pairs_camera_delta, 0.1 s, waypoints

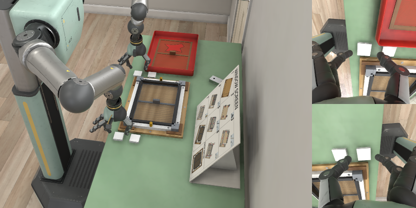R -162 113 1518, 0 72 70, -99 -10 11, 55, tips 0 -39 145, 23 103 129, 0 34 147, -23 102 129. L -93 -188 1831, 0 71 70, 98 12 -13, 57, tips 0 40 145, 23 -100 132, 0 -35 147, -23 -98 133. Base. Camera 2025, 0 -72 -69

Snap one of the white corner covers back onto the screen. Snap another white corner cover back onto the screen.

R: position x=+0 y=+0 z=+0 rotation rx=-0.1 ry=+0.1 rz=+0.6 grip=-20 thumb thumb_x=+0 thumb_y=+10 thumb_z=-2 index index_x=+0 index_y=-4 index_z=+3 middle middle_x=+0 middle_y=-20 middle_z=-5 ring ring_x=+0 ring_y=-4 ring_z=+4 | L: position x=+0 y=+0 z=+0 grip=-2 thumb thumb_x=+0 thumb_y=-2 thumb_z=+0 index index_x=+0 index_y=-3 index_z=-3 middle middle_x=+0 middle_y=-1 middle_z=+0 ring ring_x=+0 ring_y=-5 ring_z=-4 | base forward=+0 left=+0 turn_left=+0.0
